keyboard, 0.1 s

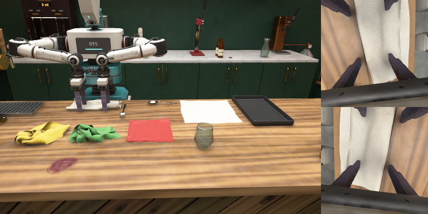R -434 526 1203, 0 100 0, 4 0 -100, 84. L -299 524 1207, 0 100 0, -4 0 100, 81. Base. Camera 1463, 0 40 91, 100 -1 0

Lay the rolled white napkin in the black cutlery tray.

-
